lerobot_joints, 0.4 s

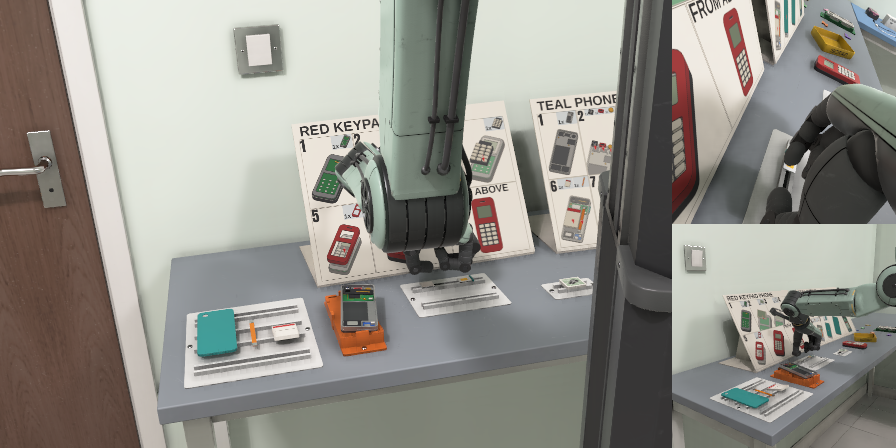R joints 67 9 76 -41 -79 102, 145 -510 828, 2 -20 -98, -94 -35 5, 14, tips 23 33 129, 23 80 130, 8 52 89, -13 48 80. Torso joints 790. Base. Camera 8 562 1350, 27 -89 -37, -96 -26 -6
{"j1.pos": 67.4, "j2.pos": 9.0, "j3.pos": 76.1, "j4.pos": -41.2, "j5.pos": -79.0, "j6.pos": 101.7, "grip.pos": 12, "thumb_x.pos": 22.7, "thumb_y.pos": 33.0, "thumb_z.pos": 128.9, "index_x.pos": 23.3, "index_y.pos": 79.9, "index_z.pos": 130.5, "middle_x.pos": 8.2, "middle_y.pos": 52.0, "middle_z.pos": 89.1, "ring_x.pos": -13.3, "ring_y.pos": 48.4, "ring_z.pos": 79.8, "t1.pos": 789.6, "forward.pos": 0.0, "left.pos": 0.0, "turn_left.pos": 0.0}

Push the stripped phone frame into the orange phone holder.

{"j1.pos": 69.5, "j2.pos": 9.6, "j3.pos": 75.5, "j4.pos": -40.3, "j5.pos": -77.1, "j6.pos": 99.7, "grip.pos": 12, "thumb_x.pos": 22.7, "thumb_y.pos": 32.9, "thumb_z.pos": 128.9, "index_x.pos": 23.4, "index_y.pos": 80.5, "index_z.pos": 130.3, "middle_x.pos": 8.2, "middle_y.pos": 52.1, "middle_z.pos": 89.2, "ring_x.pos": -13.2, "ring_y.pos": 48.4, "ring_z.pos": 79.9, "t1.pos": 789.6, "forward.pos": 0.1, "left.pos": 0.0, "turn_left.pos": 0.0}
